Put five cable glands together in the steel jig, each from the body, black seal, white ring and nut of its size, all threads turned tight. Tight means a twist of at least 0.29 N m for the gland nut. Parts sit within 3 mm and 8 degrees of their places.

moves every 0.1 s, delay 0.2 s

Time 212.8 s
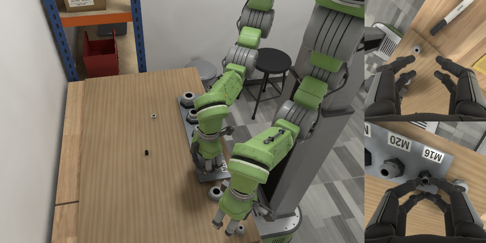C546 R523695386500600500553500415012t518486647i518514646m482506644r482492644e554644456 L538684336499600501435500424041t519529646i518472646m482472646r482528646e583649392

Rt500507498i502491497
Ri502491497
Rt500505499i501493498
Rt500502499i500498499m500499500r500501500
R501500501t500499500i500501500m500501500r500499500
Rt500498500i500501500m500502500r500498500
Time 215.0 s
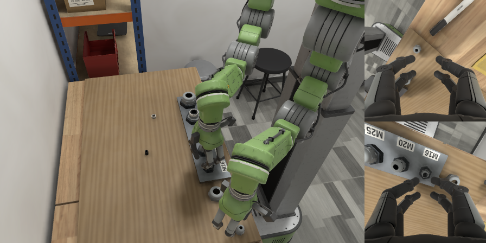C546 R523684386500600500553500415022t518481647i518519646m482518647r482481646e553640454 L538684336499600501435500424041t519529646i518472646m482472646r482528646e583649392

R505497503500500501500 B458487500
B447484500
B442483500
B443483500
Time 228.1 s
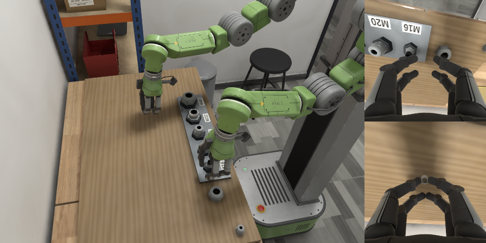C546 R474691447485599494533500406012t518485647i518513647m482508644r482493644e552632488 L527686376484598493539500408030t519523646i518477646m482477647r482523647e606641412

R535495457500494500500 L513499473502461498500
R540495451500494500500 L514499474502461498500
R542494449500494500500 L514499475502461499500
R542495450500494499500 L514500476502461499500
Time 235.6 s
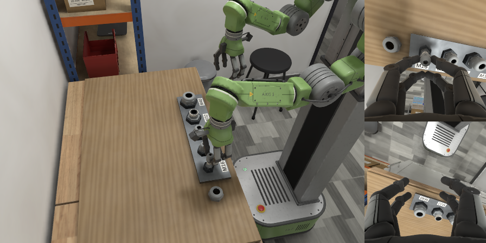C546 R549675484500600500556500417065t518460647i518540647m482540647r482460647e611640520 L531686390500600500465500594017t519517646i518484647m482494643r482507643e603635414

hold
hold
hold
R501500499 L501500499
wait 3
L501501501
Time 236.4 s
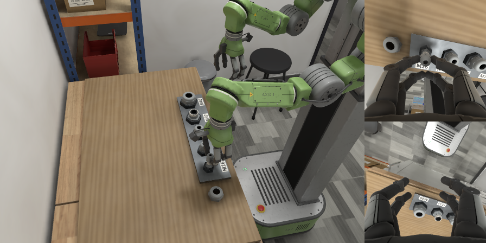C546 R549675483500600500556500417065t518460647i518540647m482540647r482460647e611640520 L531686390500600500465500594017t519517646i518484647m482494643r482507643e603635414

L501502500
L501505500
L500506500
L500507500
L501507500
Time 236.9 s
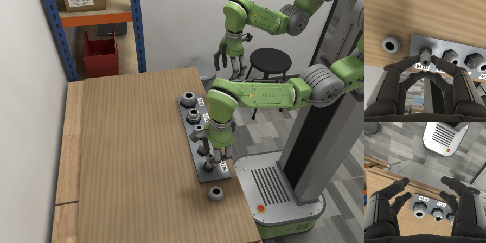C546 R549675483500600500556500417065t518460647i518540647m482540647r482460647e611640520 L531688390500600500465500594017t519517646i518484647m482494643r482507643e603635414

L501507501
L501507501
L501505501
L501504500
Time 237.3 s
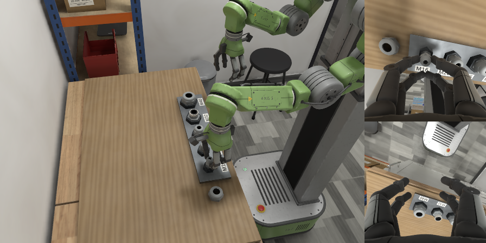C546 R549675483500600500556500417065t518460647i518540647m482540647r482460647e611640520 L531691389500600500465500594017t519517646i518484647m482494643r482507643e603637414

L501502500
hold
hold
L501502499500505500500t500489495i500516494m500506497r500494497
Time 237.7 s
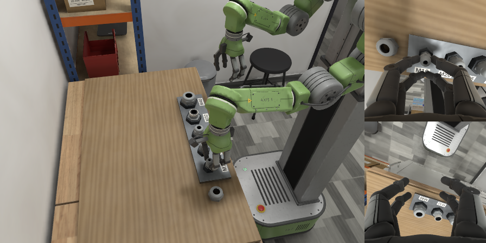C546 R549675483500600500556500417065t518460647i518540647m482540647r482460647e611640520 L531693390500600500465500594017t519517646i518484647m482494643r482507643e603638414

L501502498500512500500t500485493i500522491m500511494r500489494
L502502497500523500500t500484493i500522490m500512494r500488494
L501501495500535500500
L500501493500547499500i500523490e495509497
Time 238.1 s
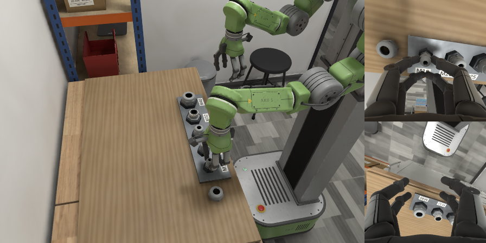C546 R549675483500600500556500417065t518460647i518540647m482540647r482460647e611640520 L531693389500600500472500596016t519516646i518484646m482494643r482506643e603638414

L499501492500555499500
L497502492500559500500
L496502493500560500500
L494501494500560500500
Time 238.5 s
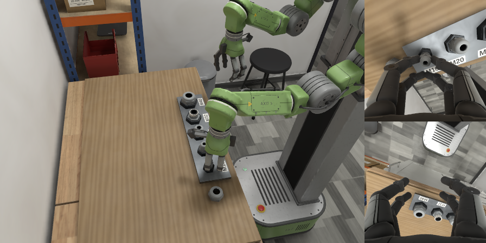C546 R549675483500600500556500417065t518460647i518540647m482540647r482460647e611641520 L531693387500600500533500595016t519516646i518484646m482495643r482506643e602641413

L493502496500560500500
L492502498500560500500
L492502499499559500500
L492502501499560500500
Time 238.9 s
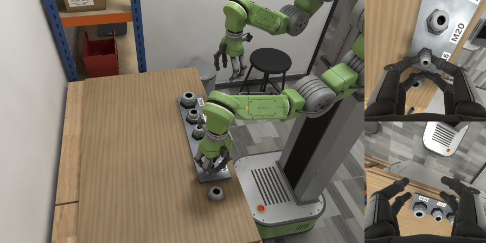C546 R549675483500600500556500417065t518460647i518540647m482540647r482460647e611641520 L528693384500600500593500538016t519516646i518484646m482495643r482506643e599644411

L492502503499560500500
L493502505500560500500
L494502506500560500500
L496502508500560500500
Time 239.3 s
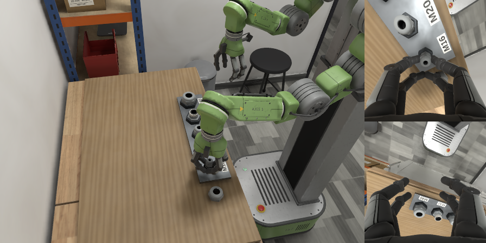C546 R549675483500600500556500417065t518460647i518540647m482540647r482460647e611641520 L525693384500600500590500456016t519516646i518484646m482495643r482506643e596646410

L498502509499559500500
L500502509500559500500
L501502509500560500500
L503502509500561501500
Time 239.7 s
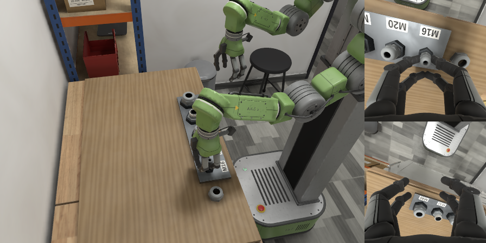C546 R549675483500600500556500417065t518460647i518540647m482540647r482460647e611641520 L522693387500600499526500404016t519516646i518484646m482495643r482506643e594648411

L505502508500560501500
L507502507500560500500
L508502506500560500500
L509502504500560500500
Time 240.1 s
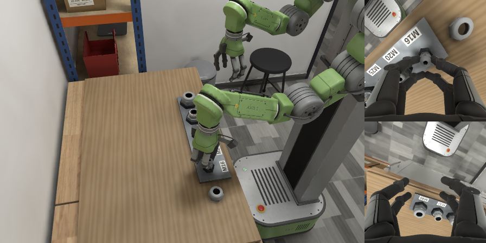C546 R549675483500600500556500417065t518460647i518540647m482540647r482460647e611640520 L523693391499600500445499416016t519516646i518484646m482495643r482506643e594651412

L510502502500559500500
L509502501500553500500
L507502499501544500500
L506502499501531499500
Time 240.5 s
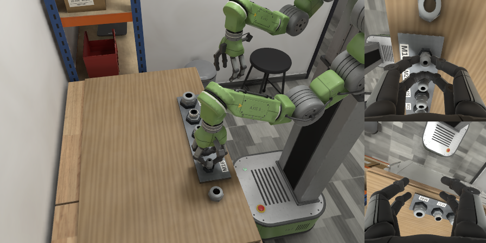C546 R549675483500600500556500417065t518460647i518540647m482540647r482460647e611640520 L526693392499600500401499485016t519516646i518484646m482495643r482506643e597655413

L504502499500520499500
L502502499500511500500
hold
L501502500
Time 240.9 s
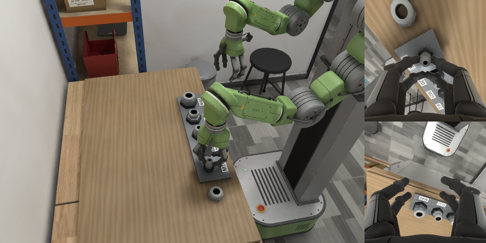C546 R549675483500600500556500417065t518460647i518540647m482540647r482460647e611640520 L528693392500600500405500530016t519516646i518484646m482495643r482506643e598656413

L501502500
Lt500488495i501517493m500509496r500491496
Lt500496499i500506499m500503499r500497499
L501501500t500501500i500499500m500499500r500501500
L501500500t500502500m500499500r500501500
L501500500500499500500t500502500i500499500m500498500r500502500
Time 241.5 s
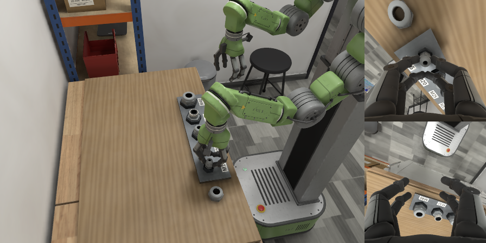C546 R549675483500600500556500417065t518460647i518540647m482540647r482460647e611641520 L528693392499600500407499536017t519516646i518483647m482494643r482506643e598657413

L501499500500495500500t500502500i500498500m500498500r500502500
L500497501500490500500t500504500i500497500m500497500r500503500
L498496501500478500500t500503500m500497500r500503500
Re500501500 L495496502500464500500m500493501r500507501e497487500
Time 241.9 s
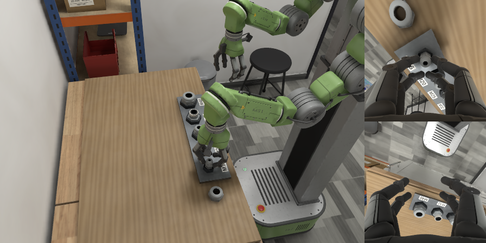C546 R549675483500600500556500417065t518460647i518540647m482540647r482460647e611640520 L528693392500600500405500531022t519519646i518481647m482492643r482509643e598656413

L493497501500451500500m500491502r500509502
L492497499500443500500m500491503r500509503
L493499497500439500500m500493502
L493497495500438500500r500504502
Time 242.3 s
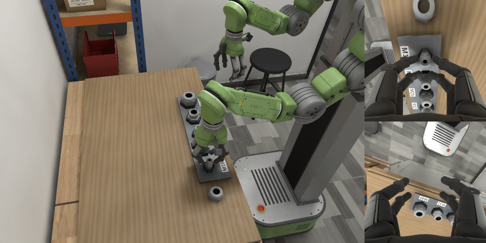C546 R549675483500600500556500417065t518460647i518540647m482540647r482460647e611640520 L526692392500600500403500476027t519522646i518479647m482484644r482516644e597652413

L495498493500438500500
L496498492500438500500
L498499492500438500500m500499501r500501500
L500498491500438500500
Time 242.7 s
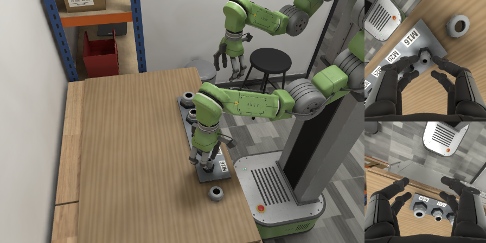C546 R549675483500600500556500417065t518460647i518540647m482540647r482460647e611641520 L523692390500600500457500410027t519522646i518479647m482479646r482521647e594647412

L503499491500438500500
L505499492499438500500e503495498
L506499493499438500500
L507499494500438500500
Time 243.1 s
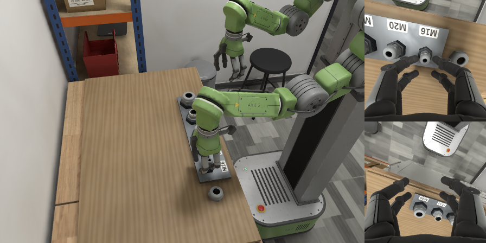C546 R549675483500600500556500417065t518460647i518540647m482540647r482460647e611641520 L523691386500600500544500410027t519522646i518479647m482478647r482522647e594642411

L509500496500438500500
L510499498500438500500
L510499500500438500500
L510499502500438500500
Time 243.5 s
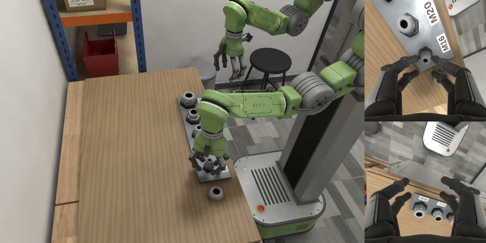C546 R549675483500600500556500417065t518460647i518540647m482540647r482460647e611641520 L526691384500600500597500478027t519522646i518479647m482478647r482522647e597639410

L510500504500437500500
L509500506500438500500e509498504
Re500501500 L508500507500438500500e507499504
L506501508500439500500
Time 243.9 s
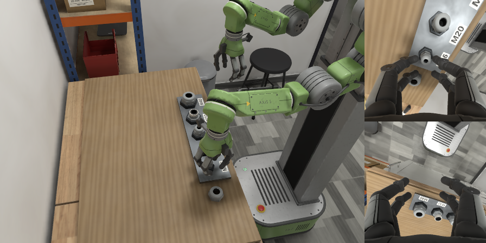C546 R549675483500600500556500417065t518460647i518540647m482540647r482460647e611641520 L529691385500600500578500562027t519522646i518479647m482478647r482522647e601636412

L503501508500446500500e504497503
L502503508500455500500t500498501i500503500m500504500r500497500e502505503
L501501505500468500500t500493501i500508500m500509500r500491500e501505502
L501500503500480500500t500490500i500510500m500506500r500490500
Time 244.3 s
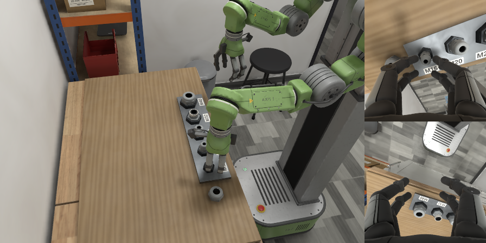C546 R549675483500600500556500417065t518460647i518540647m482540647r482460647e611641520 L531692388500600500509500600027t519522646i518479647m482478647r482522647e604635413

L501499502500490500500t500494500i500505500m500506500r500495500
Lt500497499i500503499m500502499
L501501501t500492496i500512495m500510496r500492496
L501502500500501500500t500486494i500521491m500517492r500483492
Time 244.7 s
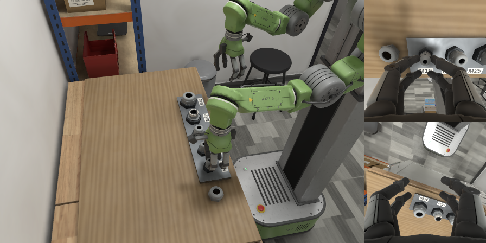C546 R549675483500600500556500417065t518460647i518540647m482540647r482460647e611641520 L531692389500600500483500598019t519517648i518482648m482486647r482513647e604636414

L501502499500505500500t500482492i500526488m500521490r500480490
L501502498500512500500i500525489m500515493
L501502496500525500500i500524489m500513493
L500501494500537500500
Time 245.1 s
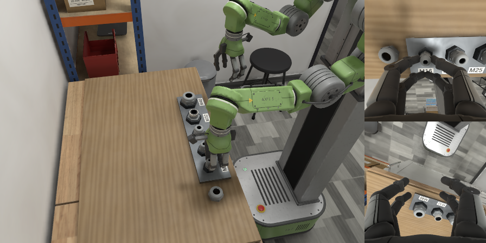C546 R549675483500600500556500417065t518460647i518540647m482540647r482460647e611641520 L531693389500600500487500599016t519516647i518484647m482495643r482506643e604636414

L499501493500549500500
L497501492500558500500
L495502492500562500500e491510495
L494501494500563500500
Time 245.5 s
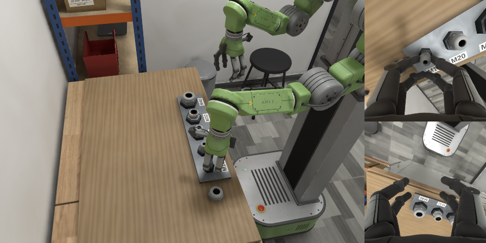C546 R549675483500600500556500417065t518460647i518540647m482540647r482460647e611641520 L531693386499600500543500590016t519516647i518484646m482495643r482506643e603638413

L492501496499563500500
L491502497499564500500
L491501500500563500500
L491501502500563500500
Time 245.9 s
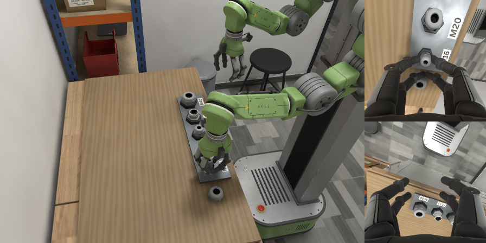C546 R549675483500600500556500417065t518460647i518540647m482540647r482460647e611641520 L528693384500600500597500524016t519516647i518484646m482495643r482506643e600641411

L492502504499564500500
L493502506499563500500
L495502507500563500500
L496502508500563500500
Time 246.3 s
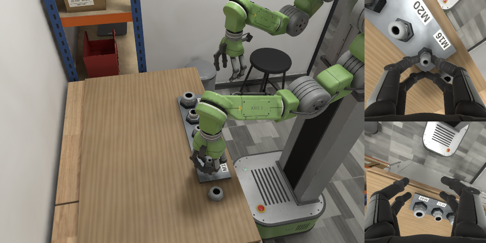C546 R549675483500600500556500417065t518460647i518540647m482540647r482460647e611641520 L524693385500600500579500439016t519516647i518484646m482495643r482506643e596643410

L498502509500564501500
L500502510500563501500
L503502510500563500500
L504502509500563500500
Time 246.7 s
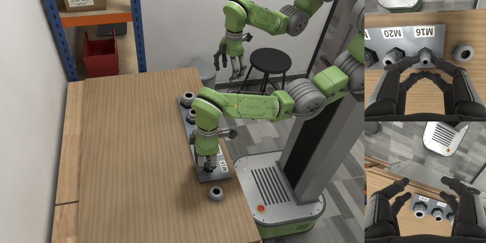C546 R549675483500600500556500417065t518460647i518540647m482540647r482460647e611641520 L522693388500600500502500400016t519516647i518484646m482495643r482506643e594646411

L506502508500563500500
L508502507500564500500
L510502505500564500500
L510502503501562500500
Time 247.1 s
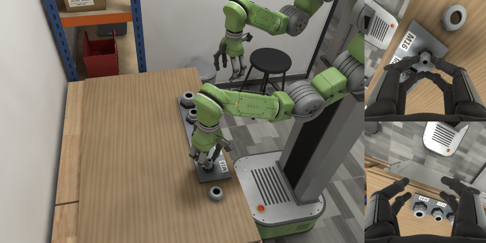C546 R549675483500600500556500417065t518460647i518540647m482540647r482460647e611641520 L524693391500600499423500436016t519515646i518483646m482495643r482506643e595649413

L509502501501555500500
L508502500501546500500
L506502499500533500500
L504502499500521500500
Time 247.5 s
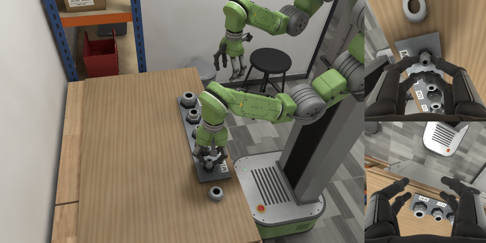C546 R549675483500600500556500417065t518460647i518540647m482540647r482460647e611641520 L527693392500600500401500512016t519515646i518483646m482495643r482506643e597653413

L503502499501511500500
L502502500
hold
L501502500
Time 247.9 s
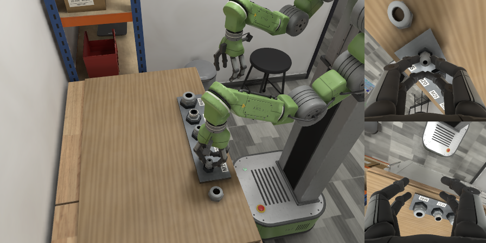C546 R549675483500600500556500417065t518460647i518540647m482540647r482460647e611641520 L528693392500600500407500538016t519516646i518484646m482495643r482506643e598655413

Lt499488495i500518493m500510495r500490495
L501501500t500496498i500507498m500503498r500497498
Lt500501500i500499500m500499500r500501500
L501500500i500499500m500499500r500501500
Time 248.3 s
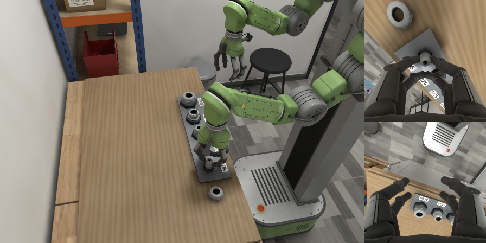C546 R549675483500600500556500417065t518460647i518540647m482540647r482460647e611641520 L528693392500600500407500538016t519516647i518483646m482495643r482506643e598655413

L501499500500500500500t500502500i500498500m500498500r500502500
L501498501500496500500t500502500i500498500m500498500r500502500
L500497501500490500500t500505500i500495500m500492501r500508501
Re500499500 L498496501500479500500i500496500m500489502r500510502e496498499
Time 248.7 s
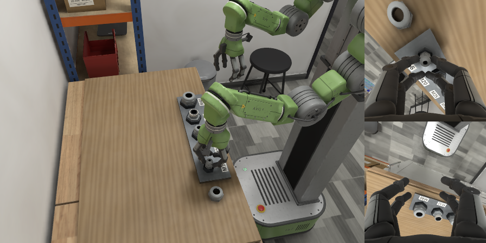C546 R549675483500600500556500417065t518460647i518540647m482540647r482460647e611641520 L528693392500600500407500537021t519518647i518481647m482492643r482508643e598655413

L496496501500467500500t500502500i500498500m500489503r500510503e495494500
L494497501500455500500m500492502r500507502
L492498499500447500500i500501500r500505501
L493500498500443500500
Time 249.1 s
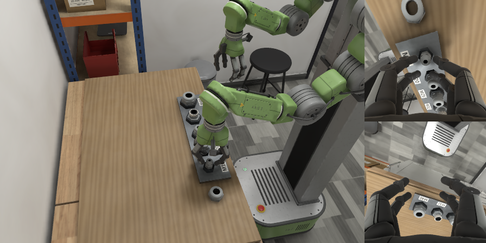C546 R549675483500600500556500417065t518460647i518540647m482540647r482460647e611640520 L527692392500600500400500502029t519522647i518477647m482482646r482518646e597653413

L493498496500442500500
L495498494500442500500
L496498493499443500500m500499500
L497499493499442500500
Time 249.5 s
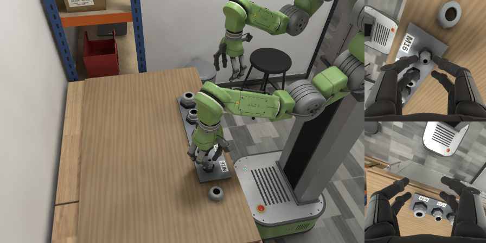C546 R549675483500600500556500417065t518460647i518540647m482540647r482460647e611640520 L523692391500600500430501428028t519522647i518478647m482479646r482522646e595648413

L499500493500442500500
L501500492500442500500
L503499491500442500500
L504499492500443501500e503496498
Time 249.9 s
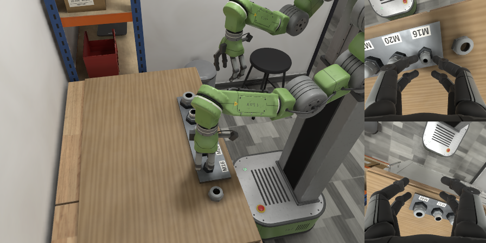C546 R549675483500600500556500417065t518460647i518540647m482540647r482460647e611640520 L522692388501600500506500400028t519522647i518478647m482478646r482522646e594644411

L506499493500443500500
L508500495500442500500
L508499496500442500500
L509500498500442500500
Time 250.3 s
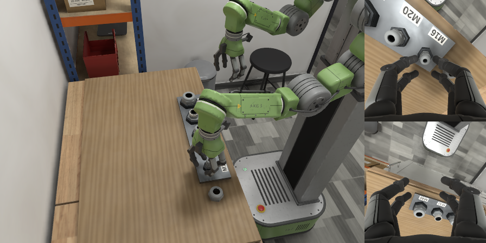C546 R549675483500600500556500417065t518460647i518540647m482540647r482460647e611640520 L524692384500600501578500437028t519522647i518478647m482478646r482522646e595641410

L510499500500442500500
L510499501500442500500
L509499503500442500500e508495503
L509499504500442499500e507498503
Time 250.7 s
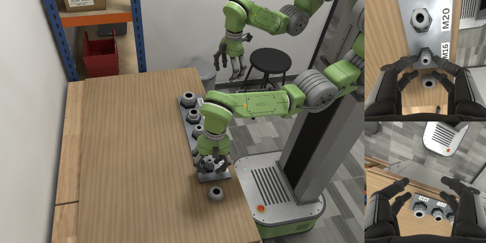C546 R549675483500600500556500417065t518460647i518540647m482540647r482460647e611640520 L527692384500600500599500515028t519522647i518478647m482478646r482522646e599638411

L508500506500442500500e507498504
L506501508500442500500
L504501509500443500500e505497504
L503502508500450500500e503502503
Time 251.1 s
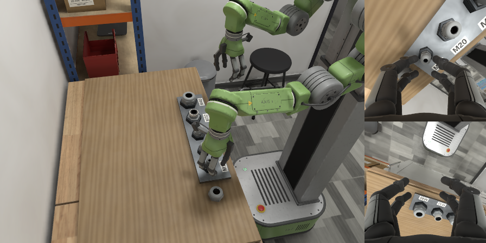C546 R549675483500600500556500417065t518460647i518540647m482540647r482460647e611640520 L531692385500600500555500584028t519522647i518478647m482478646r482522646e602636412

L502501506500458500500t500497500i500503500m500502500r500498500e501504502
L501501505500470500500t500491500i500509500m500508500r500492500
L500500503500481500500t500496500i500503500m500503500r500497500
L501500502500491500500t500495498i500507497m500507498r500493498
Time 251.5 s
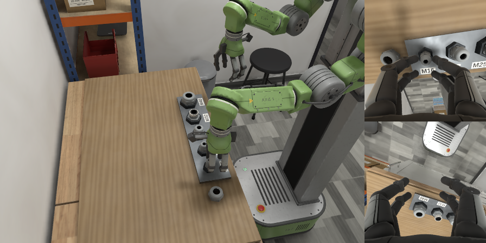C546 R549675483500600500556500417065t518460647i518540647m482540647r482460647e611640520 L531693388500600500491500600025t519520647i518479647m482479646r482521646e604636414

Lt500491495i500515493m500513494r500487494
L501501500t500485493i500522490m500520491r500480491
L500501500500501500500r500484493
L501501499500505500500t500484494i500522491m500510496r500490496
